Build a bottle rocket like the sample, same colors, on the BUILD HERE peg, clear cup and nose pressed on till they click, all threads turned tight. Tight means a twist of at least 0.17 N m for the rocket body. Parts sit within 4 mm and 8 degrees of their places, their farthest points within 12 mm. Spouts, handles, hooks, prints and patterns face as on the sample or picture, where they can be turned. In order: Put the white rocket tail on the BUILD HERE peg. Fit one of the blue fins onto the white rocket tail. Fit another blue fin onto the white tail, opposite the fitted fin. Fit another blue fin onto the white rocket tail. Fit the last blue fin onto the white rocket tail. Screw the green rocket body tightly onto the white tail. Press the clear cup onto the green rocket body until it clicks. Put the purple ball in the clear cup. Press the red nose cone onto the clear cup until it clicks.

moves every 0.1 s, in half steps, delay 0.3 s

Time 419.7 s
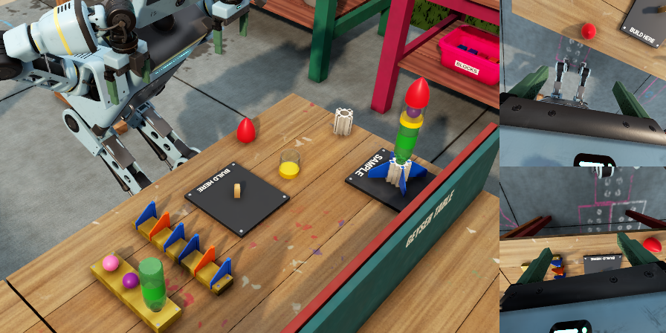C542 R424717560501600500555500583110e351684546 L489705601500600500446500416110e508685667

hold
R500496500 L500496500
R498486501e495482507 L498484501e497484503
R498472501e492464512 L497470503e493468504
R498460501499500498500e493454514 L497460503499500498500e490460504
R498452501e496452514 L500452500e487458501
R500452500e498450513 L500452497e487456501
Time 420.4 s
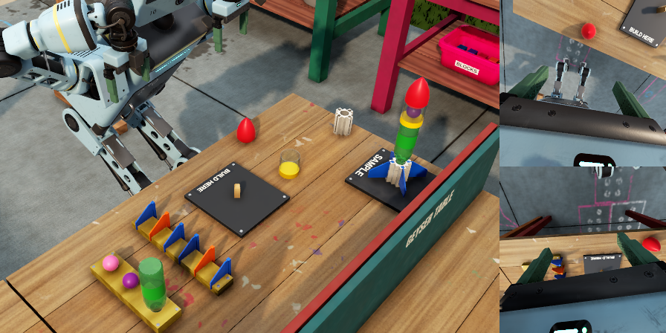C542 R424715560501600500555500583110e351682547 L489702602500600500446500416110e508684667

R500456500e498452510 L500456500e489458502
R500460500e498456510 L500460500e491460502
R500460500e498456510 L500460500e491460502
R500460500e498456507 L500460500e491460502
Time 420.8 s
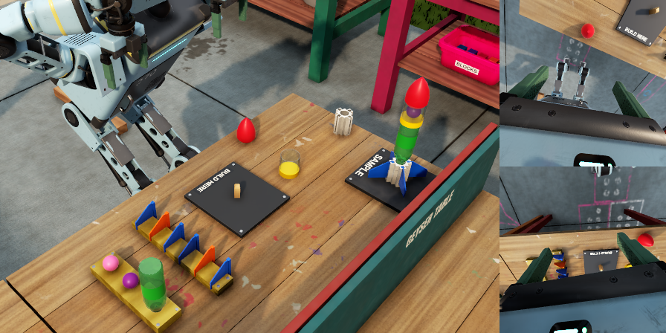C542 R424704560501600500555500583110e350672550 L488692602500600500446500416110e505674667

R500460500e500458506 L500460500e493460504
R502462499e498458507 L500462500e494460502
R502462499e498456507 L500462500e493460501
R500458500e498456507 L502460499e491460502
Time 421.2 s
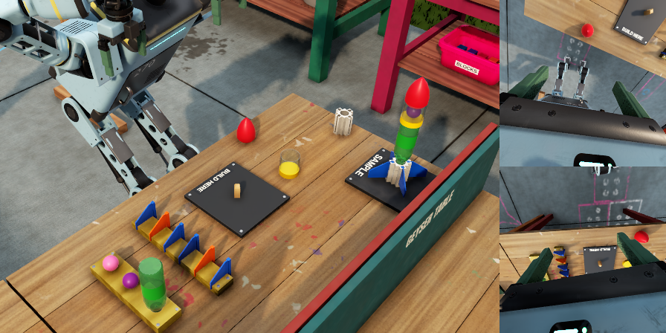C542 R424695560501600500555500583110e349662552 L488682602500600500446500416110e503665668

R500460500e498456507 L502460499e493460501
R500464500e498456504 L500464500e494462502
R502472499e498458501 L502472499e498464504
R503484497501500502500e500470500 L503486497e501476502
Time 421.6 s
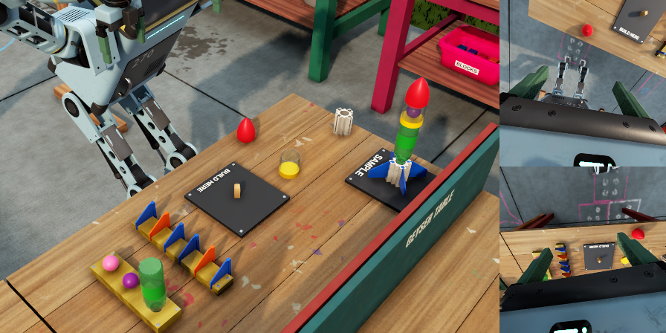C542 R424685560501600500555500583110e349649554 L489672602500600500446500416110e501654668

L503498497501500502500
hold
R500500500
hold
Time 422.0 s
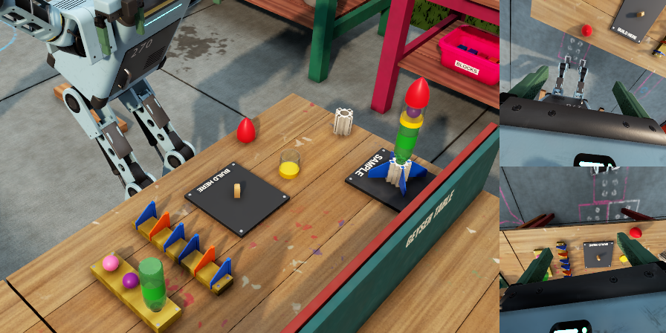C542 R424681560501600500555500583110e349643554 L489669601500600500446500416110e500649669

hold
B501499500
R500498500 B503496499
B507490498
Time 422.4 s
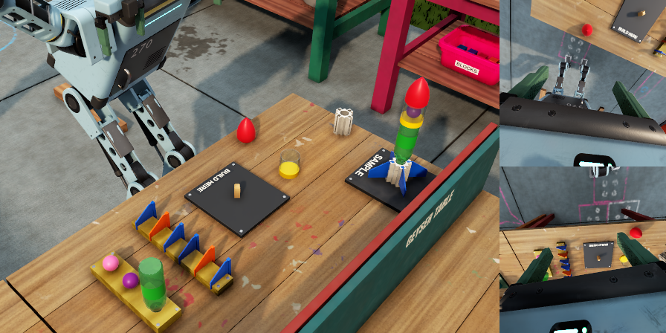C542 R424681559501600500555500583110e349643554 L489669601499600501446500416110e501649668

B512484496
B516478495
B518474494
B521470493
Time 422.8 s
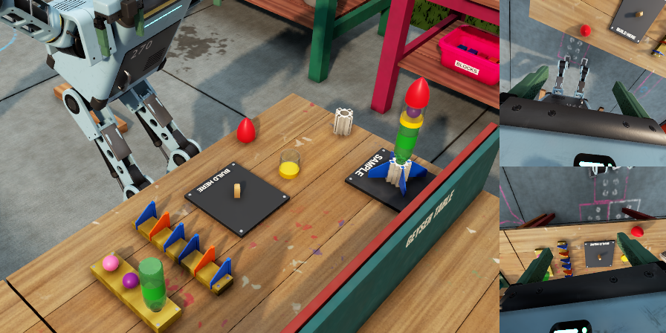C542 R424681555501600500556500583110e348643550 L489669597500600500445500416110e501649663

B523467493
B525465492
B525465492
B525466492
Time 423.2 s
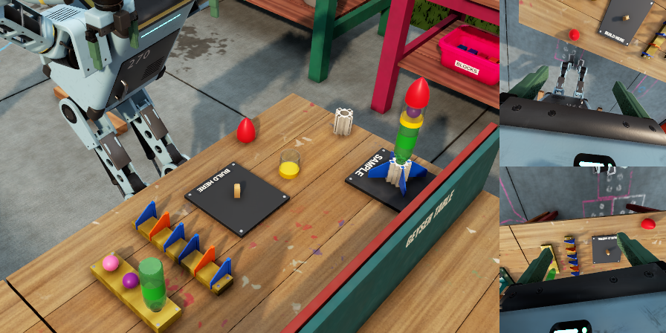C542 R422681541501600500557500582110e347643539 L488669581500600500444500417110e501649650

B524467493
B522469493
B519472494
B516477494
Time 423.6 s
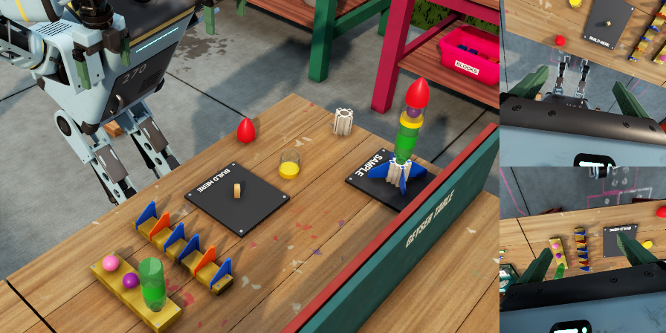C542 R420681519501600500559500581110e344643517 L487669557500600501441500419110e501649624

B513482496
B509487497
B505493498
hold
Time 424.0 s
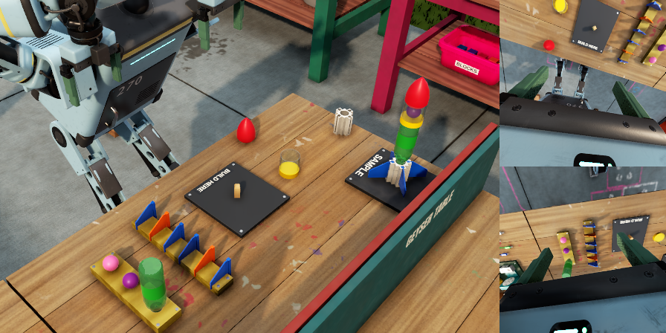C542 R417681506501600500561499580110e342643507 L485669543500600501440500420110e501649611

L500498506
hold
hold
hold
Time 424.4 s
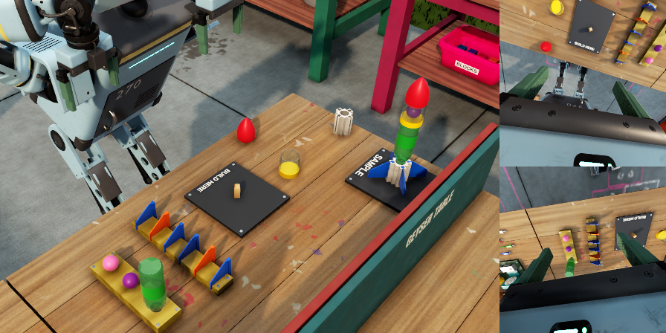C542 R417681503501600500561499579110e342643503 L485669540500600501440500420110e501649606

hold
hold
hold
E501507
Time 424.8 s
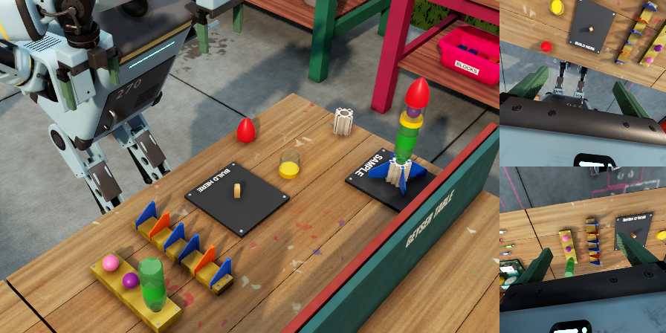C542 R417681503501600500561500579110e342643504 L485669540500600501440500420110e501649607

E504529
E508557
E511576
E510573
E507549
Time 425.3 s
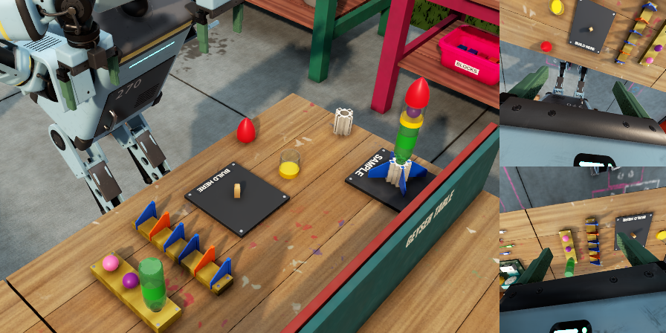C542 R417681503501600500561500579110e342643503 L485669540500600501440500420110e501649606

hold
hold
hold
hold
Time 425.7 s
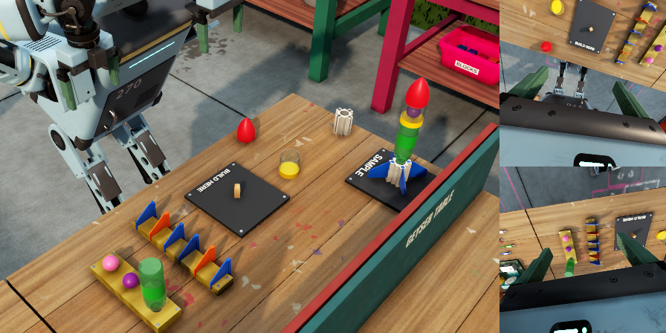C542 R417681503501600500561500579110e342643503 L485669540500600501440500420110e501649606

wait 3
R501500499
R502502496499500499500
R503502489496500496500
R504502483493498493500
R507502478492498491500e487508501
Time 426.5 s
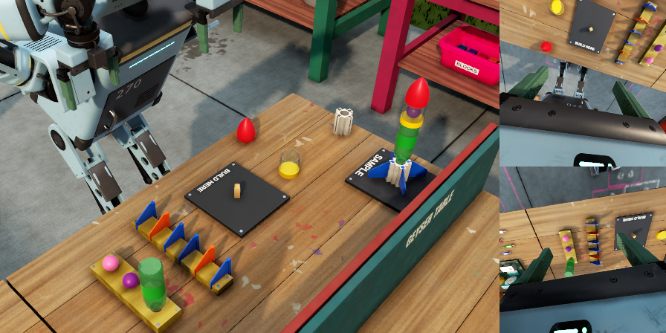C542 R417681503501600500561500579110e342643503 L485669540500600501440500420110e501649606

R507502472489498488500e486508502
R510502467487496485500e483512499
R510502461485496484500e482514498
R512502457482494484500e480516496
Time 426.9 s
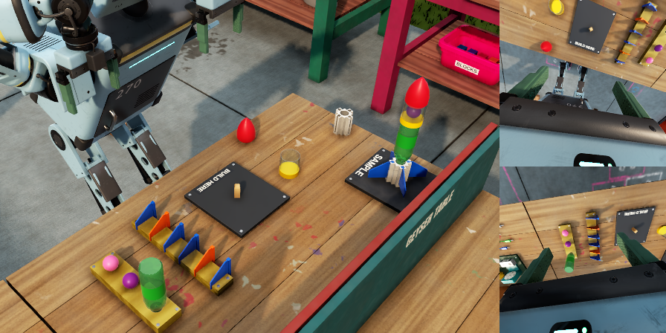C542 R418682500505600496560500580110e340645503 L485669540500600501440500420110e501649606

R514500453481494482500e479520495
R514496447478492479500e478522496
R516494443476490479500e476526495
R517490441471490477500e478528493
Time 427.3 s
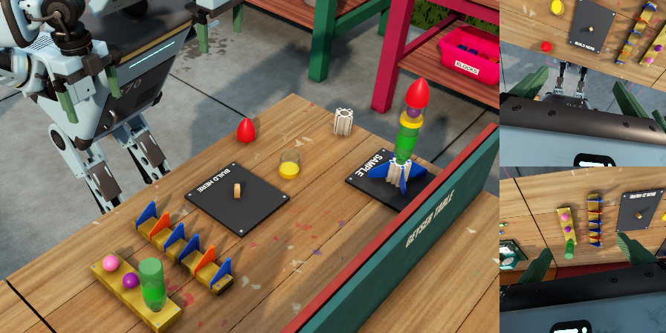C542 R420682491517597485558502582110e336648502 L485669540500600501440500420110e501649606

R518486440469488477500e478530493
R518482440466486477500e476532492
R517478441463486480500e478534490
R520472444460484480500e479536489
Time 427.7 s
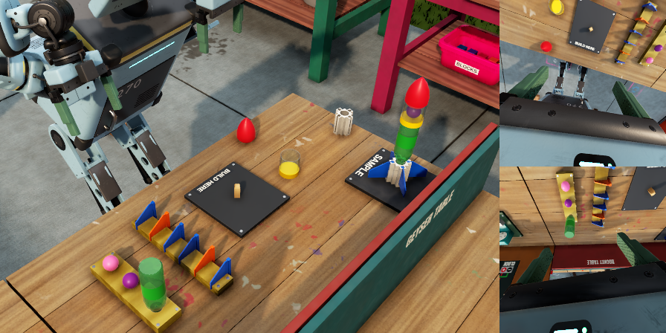C542 R424681479534589469553509584110e331653501 L485669540500600501440500420110e501649606

R522468447457480480500e479540489
R523464454454478479500e481544488
R525460462450478481500e484544488
R525454472448478482500e487544485
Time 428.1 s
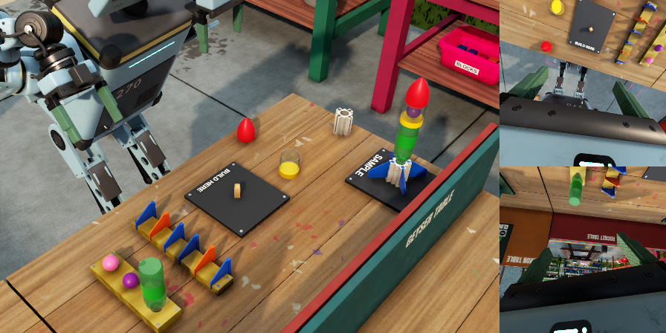C542 R428676466552571452546525585110e326661499 L485669540500600501440500420110e501649606

R526450481446476482500e491546484
R530446494443474482500e494548481
R532442506440472482500e498548480
R532436517440472479500e502548479
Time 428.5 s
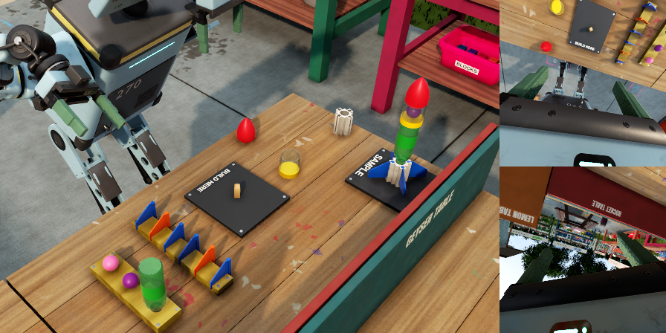C542 R433667457569541441537550578110e323670496 L485669540500600501440500420110e501649606

R530434533440470476500e505552476
R527434548439468474500e508550476
R524438559439466474500e514544477
R521450570440464479500e517540477
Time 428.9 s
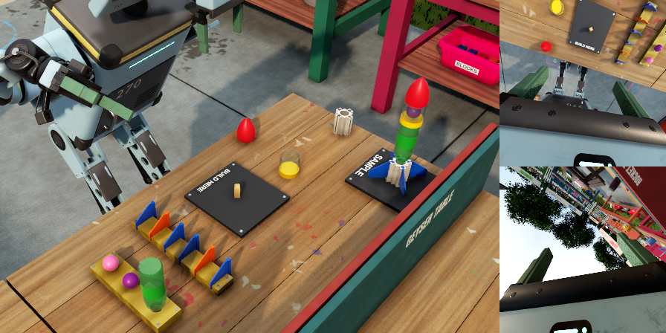C542 R440654457584504447532576556110e322680492 L485669540500600501440500420110e501649606

R517462579441464480500
R514476590440464482500
R512492600437462484500
R511510604437462487500
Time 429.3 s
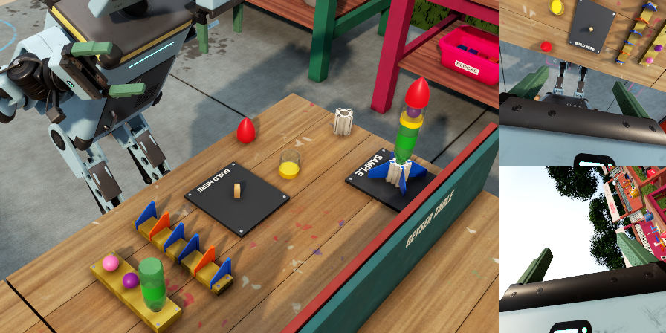C542 R445641470592470476536590525110e325690487 L485669540500600501440500420110e501649606

R509526605435462491500
R506544605435464494500
R504562599436464498500e536512478 Le499500499
R500576592436464501500e538504479
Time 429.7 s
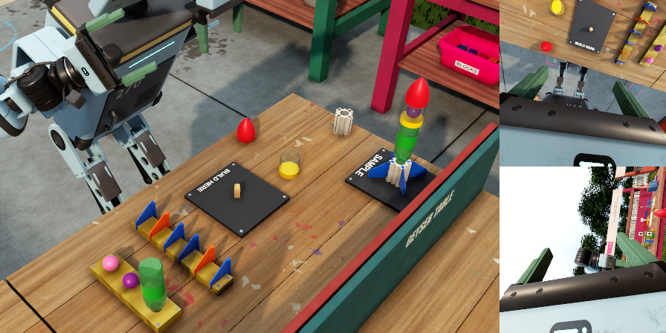C542 R449639492589458520544590493110e331697481 L485669540500600501440500420110e501649606

R496586588432464502500e542502478
R495598572433466507500e543500479
R493604555434466508500e542494481
R491606541436468510500e539490483
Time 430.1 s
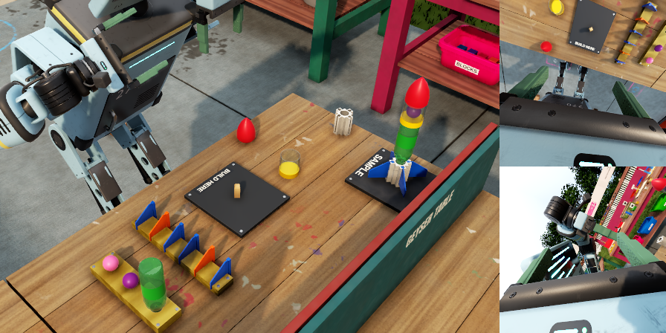C542 R450652514577476560552578464110e339700476 L485669540500600501440500420110e501649606

R489604526437470511500e540486485
R488602511440474514500e537484488
R486598496438476515500e535486488
R485592484441478516500e536484489
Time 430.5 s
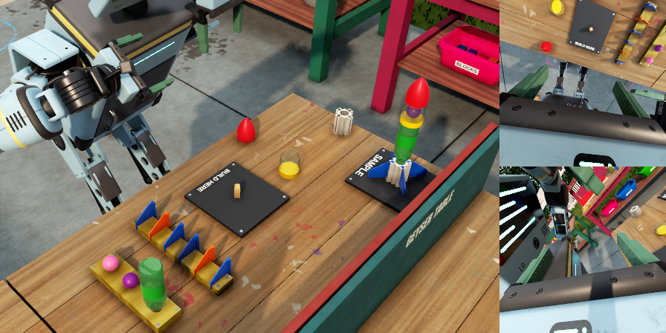C542 R449674527559516579560557444110e348699473 L485669540500600501440500420110e501649606

R484582471445480517500e534484490
R485570462447482519500e531480496
R485560457450484519500e527474497
R485552454452486516500e526476498
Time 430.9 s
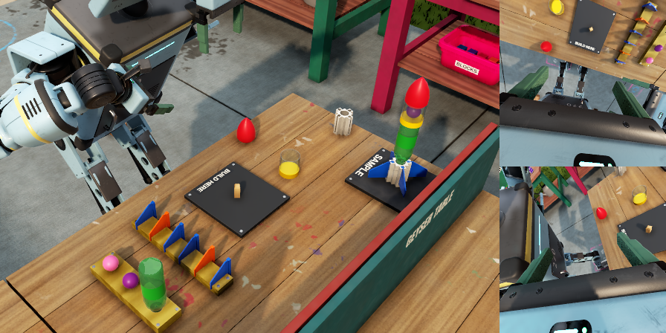C542 R446696527540557571566536434110e356696470 L485669540500600501440500420110e501649606

R485542451455490516500e526482498
R485530451458492516500e520480498
R487522453462494515500e516480499
R488518457467494514500e520482501
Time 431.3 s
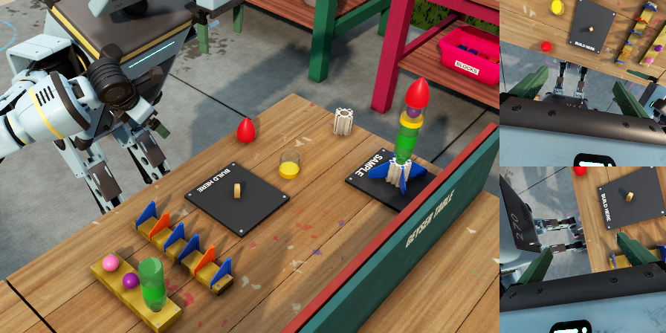C542 R442710518523585548571519432110e361692469 L485669540499600501440500420110e501649606

R489512458471496513500e517486501
R490506463474496510500e513484502
R492504470477498510500
R494502476481498509500
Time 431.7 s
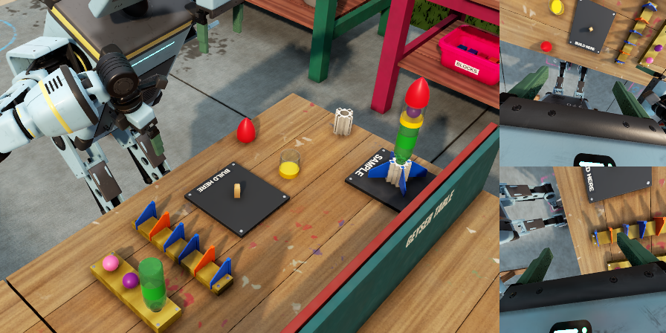C542 R439716507510597522573508432110e366688469 L485669541500600501440500420110e501649606

R495500480486498505500
R495500486490500504500
R496500493
R500500497499500501500
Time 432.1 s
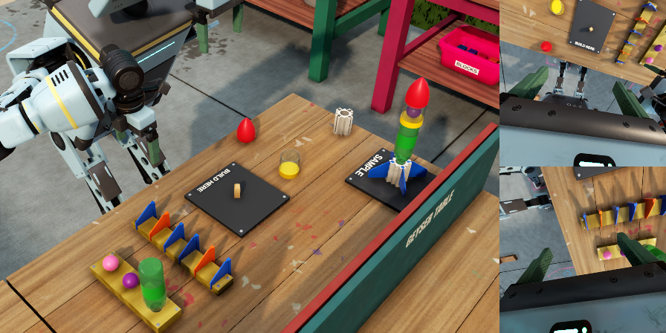C542 R437717500501600504574501433110e369685469 L485669541500600501440500420110e501649606

hold
hold
hold
R499514501500500500460 L512510508500502500463
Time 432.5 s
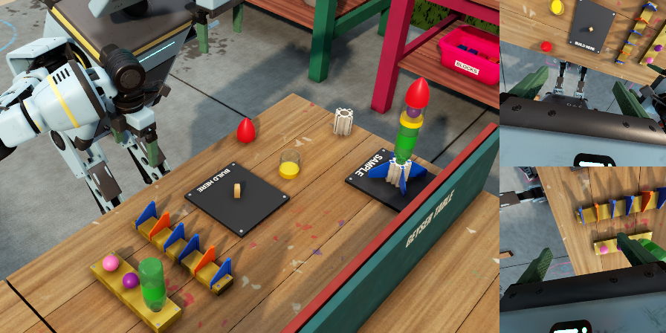C542 R437717498500600500574500433110e369685469 L485669540500600501440500420110e501649606

R499534501500500500460 L526524517
R501558501500500500460e489520497 L545540529500502500500
R501578501500500500460e489526497 L558552540500504500500
R500592500500500500460e489530497 L566560546500506500500
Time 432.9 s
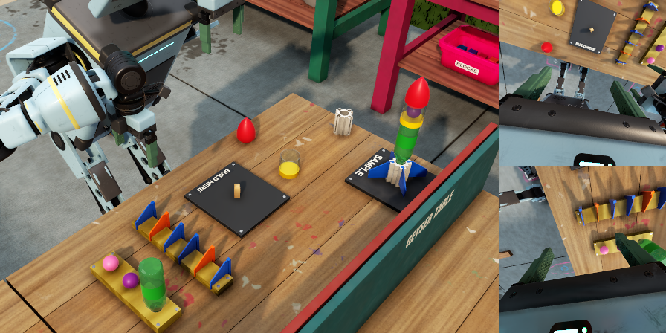C542 R437719498500600500574500433099e369685469 L486670542500600501439500421094e502650607

R499598501501500499460 L570564547500508500500e558530564
R499594501 L571566546500508500500e548524570
R499586501 L571566549501506501500e545532567
R500562500 L571564549500506500500
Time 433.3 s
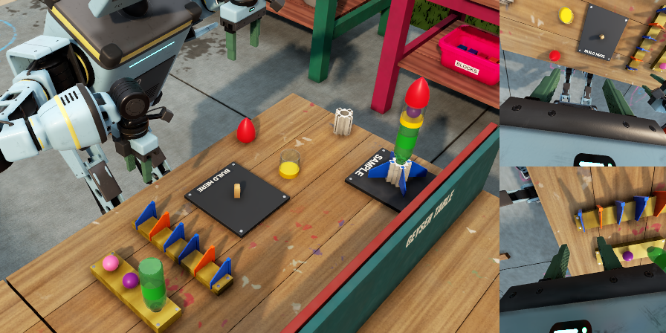C542 R437737498500600500574500433041e367691468 L499682550500600500436500423073e515656617

R501542501 L573566547500506500500
R500520500 L573566547500506500500
R500506500 L571566549500506500500
L570564547500506500500e523542558
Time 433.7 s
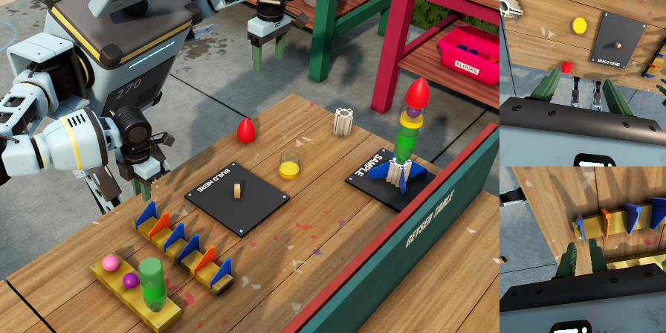C542 R437754498500600500574500433023e366698468 L515697561500600500432500426073e526664632

L570564547500506500500e517538555
L571566549500506500500e514538554
L573566547500506500500
L573566547500506500500
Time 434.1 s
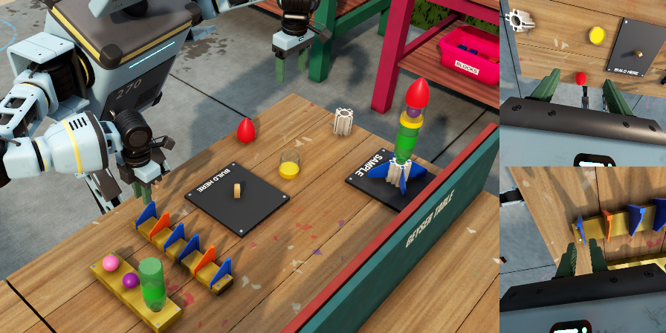C542 R437756498500600500574500433023e366699468 L533714573499600500428500430073e533676648

L571566549501506499500
L571566549500506497500
L573566547499506499500
L573564547500506500500e500528533
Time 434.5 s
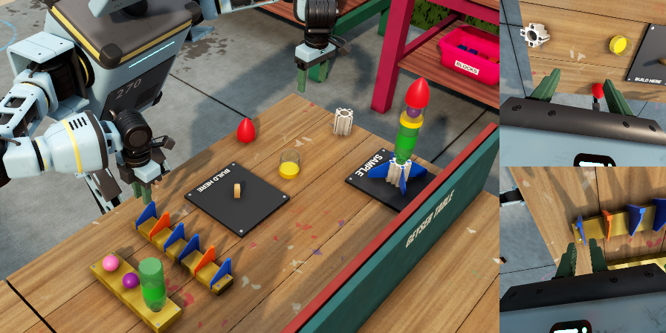C542 R437755498500600500574500433023e366699468 L547727583499600500426499433073e535683656

L570564547500506500500
L567562544499506499500
L562556541499506499500
L547542531
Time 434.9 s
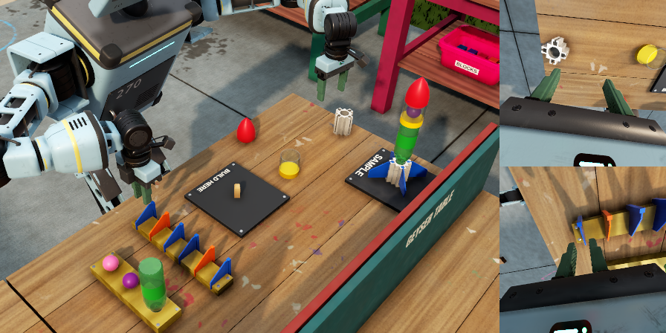C542 R437755498500600500574500433023e366699468 L563741594499600500422500437073e535691664

L532528520501502499500
L514514509
L503504503
hold
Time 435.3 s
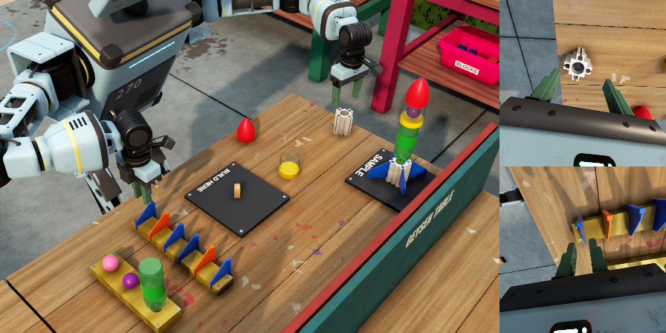C542 R437755498500600500574500433023e366699468 L575752602499600500420499440073e535697668

hold
R500516500 L500518500
R501534501 L499536501500502500500
R501552501500502500500 L497556503
R501564501 L500566503
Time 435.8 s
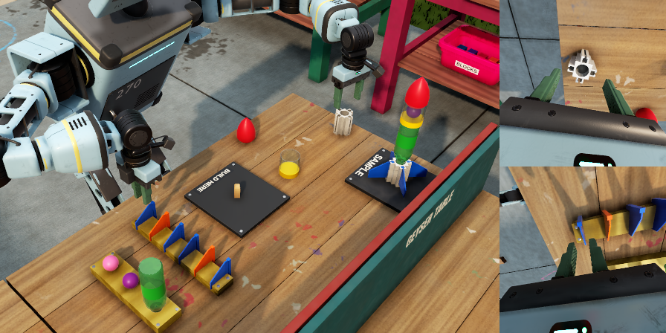C542 R437755498500600500574500433023e366699468 L576754602500600500420500440073e535698668

R501556501 L500560503
R500540500 L500544500
R500520500 L499524499
hold
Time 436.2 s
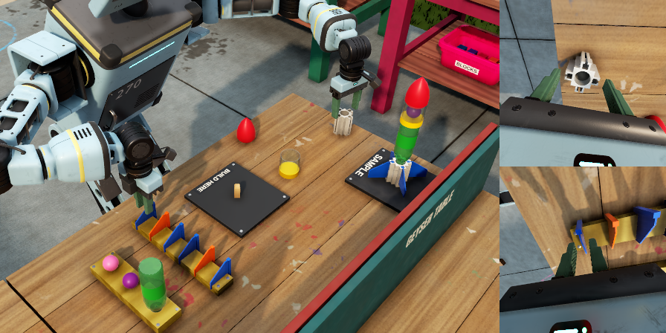C542 R437766499500600500574500432023e367703468 L575765603500600500419500441073e536702668

R500500500
hold
R500500500500500500497 L500500500500500500497
R500500500500500500497
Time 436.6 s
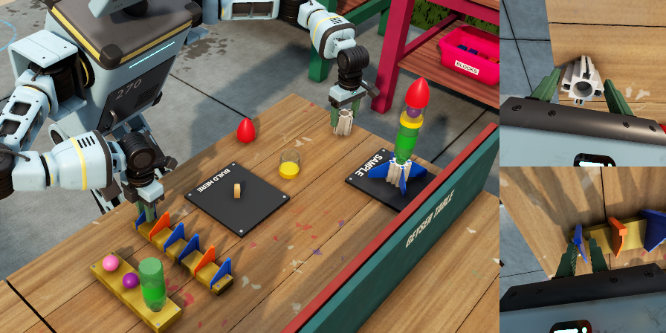C542 R437772499500600500574500432023e367705468 L575771603500600500419500441073e536705668

R500500500500500500497 L500500500500500500497
hold
R500500500500500500497 L500500500500500500497
hold
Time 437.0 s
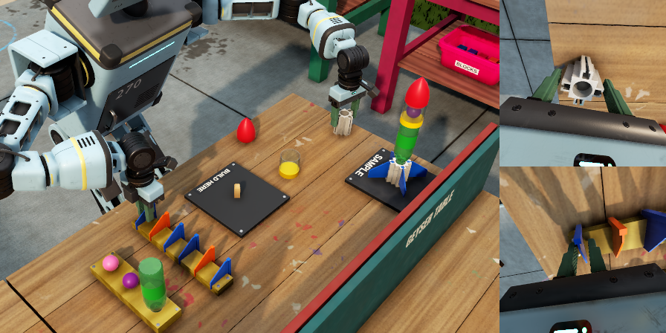C542 R437772499500600500574500432017e367705468 L575771603500600500419500441067e536705668

R500500500500500500497 L500500500500500500497
hold
R500500500500500500497 L500500500500500500497
hold
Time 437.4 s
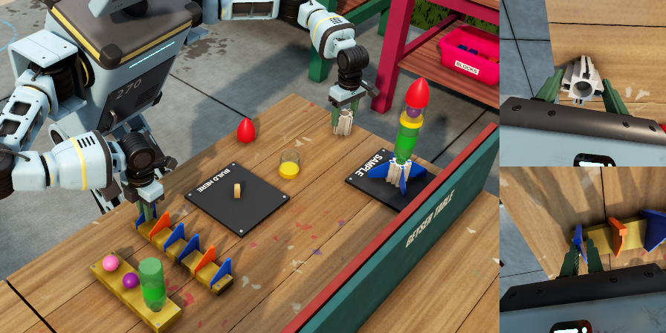C542 R437772499500600500574500432011e367705468 L575771603500600500419500441061e536705668

R500500500500500500497 L500500500500500500497
hold
L500496500
L500482500500500500497
